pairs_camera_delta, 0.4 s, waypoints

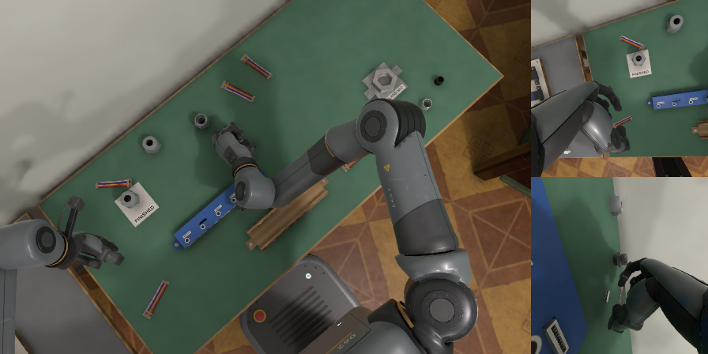R -72 -110 1068, 27 -52 81, -84 -53 -6, 20, tips 17 21 108, 26 72 109, 6 44 75, -13 40 67. L -310 166 847, 69 42 59, 62 7 -78, 16, tips 17 -24 107, 26 -68 109, 6 -44 75, -13 -41 66. Camera 1057, -1 -18 -98

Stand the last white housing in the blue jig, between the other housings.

R: position x=-2 y=+5 z=+20 rotation rx=+0.4 ry=+0.4 rz=+4.8 grip=-1 thumb thumb_x=+0 thumb_y=+0 thumb_z=+0 index index_x=+0 index_y=+1 index_z=+0 middle middle_x=+0 middle_y=+0 middle_z=+0 ring ring_x=+0 ring_y=+0 ring_z=+0 | L: grip=+1 thumb thumb_x=+0 thumb_y=+0 thumb_z=+0 index index_x=+0 index_y=+0 index_z=-1 middle middle_x=+0 middle_y=+0 middle_z=-1 ring ring_x=+0 ring_y=+0 ring_z=+0
